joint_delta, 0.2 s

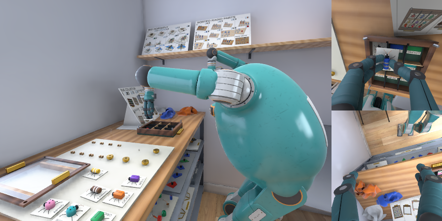R joints 139 116 -79 129 125 -110 -42, 291 -359 245, 0 0 -100, 0 100 0, 126, tips 0 -75 146, 12 74 147, -12 74 147. L joints 119 34 -80 69 -80 100 -17, 548 38 96, -8 15 -98, 21 -96 -17, 9, tips 0 13 145, 12 -13 146, -12 -14 146. Torso joints 414. Base. Camera -43 822 299, 51 -84 -17, -86 -52 -3

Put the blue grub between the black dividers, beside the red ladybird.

R500500500500501500501500 L491457489456486486498491t500492497i500506498m500505498 B500500500
